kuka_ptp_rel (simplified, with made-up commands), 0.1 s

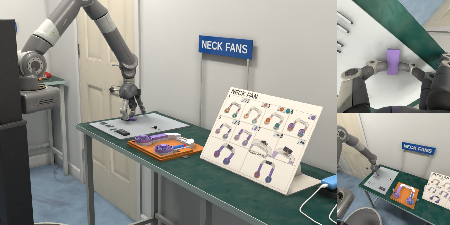R joints 8 36 -7 114 0 35 -52, 536 -120 820, 0 0 -100, 93 36 1, 22, tips 0 -26 158, 30 120 161, 0 20 159, -30 120 161. Torso joints 741. Camera -985 -1645 1378, 75 62 -24, 64 -77 1

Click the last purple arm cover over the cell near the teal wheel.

GRIP(7.4)
SET_thumb({thumb_x 0.0, thumb_y 1.0, thumb_z -0.6})
SET_index({index_x 0.0, index_y -1.6, index_z 1.3})
SET_middle({middle_x 0.0, middle_y -1.3, middle_z -0.7})
SET_ring({ring_x 0.0, ring_y -1.6, ring_z 1.5})
